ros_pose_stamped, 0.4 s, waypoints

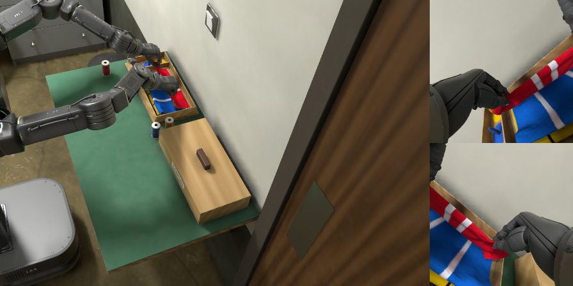R 705 -22 95, 28 0 -96, 96 1 28, 0, tips 12 31 106, 20 41 105, 7 42 106, -8 36 47, -18 35 43. L 705 155 93, 28 1 -96, -96 -1 -28, 0, tips 13 -34 105, 21 -42 105, 6 -42 107, -9 -36 47, -18 -35 43. Base. Camera 229 -1163 1335, 33 53 -78, 91 -41 11
right_pose: {position: {x: 0.7055, y: -0.0223, z: 0.0946}, orientation: {x: 0.698, y: 0.702, z: 0.100, w: 0.099}}
right_gripper: {position: 0.0000}
right_thumb: {thumb_x: 0.0125, thumb_y: 0.0314, thumb_z: 0.1056}
right_index: {index_x: 0.0199, index_y: 0.0409, index_z: 0.1052}
right_middle: {middle_x: 0.0070, middle_y: 0.0417, middle_z: 0.1058}
right_ring: {ring_x: -0.0081, ring_y: 0.0359, ring_z: 0.0467}
right_little: {little_x: -0.0184, little_y: 0.0352, little_z: 0.0427}
left_pose: {position: {x: 0.7047, y: 0.1546, z: 0.0934}, orientation: {x: -0.704, y: 0.697, z: -0.097, w: 0.101}}
left_gripper: {position: 0.0000}
left_thumb: {thumb_x: 0.0131, thumb_y: -0.0336, thumb_z: 0.1054}
left_index: {index_x: 0.0214, index_y: -0.0421, index_z: 0.1052}
left_middle: {middle_x: 0.0057, middle_y: -0.0415, middle_z: 0.1066}
left_ring: {ring_x: -0.0089, ring_y: -0.0359, ring_z: 0.0469}
left_little: {little_x: -0.0181, little_y: -0.0347, little_z: 0.0429}
base: {forward: 0.0000, left: 0.0000, turn_left: 0.000}

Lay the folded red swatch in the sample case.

right_pose: {position: {x: 0.6632, y: -0.0232, z: 0.0476}, orientation: {x: 0.701, y: 0.705, z: 0.074, w: 0.074}}
right_thumb: {thumb_x: 0.0153, thumb_y: 0.0552, thumb_z: 0.0957}
right_index: {index_x: 0.0168, index_y: 0.0320, index_z: 0.1011}
right_middle: {middle_x: 0.0039, middle_y: 0.0320, middle_z: 0.1004}
right_ring: {ring_x: -0.0082, ring_y: 0.0360, ring_z: 0.0465}
right_little: {little_x: -0.0182, little_y: 0.0353, little_z: 0.0428}
left_pose: {position: {x: 0.6623, y: 0.1538, z: 0.0470}, orientation: {x: -0.707, y: 0.699, z: -0.072, w: 0.074}}
left_thumb: {thumb_x: 0.0145, thumb_y: -0.0562, thumb_z: 0.0957}
left_index: {index_x: 0.0178, index_y: -0.0335, index_z: 0.1015}
left_middle: {middle_x: 0.0038, middle_y: -0.0297, middle_z: 0.0998}
left_ring: {ring_x: -0.0091, ring_y: -0.0361, ring_z: 0.0465}
left_little: {little_x: -0.0178, little_y: -0.0347, little_z: 0.0429}
base: {forward: -0.0001, left: -0.0002, turn_left: 0.000}
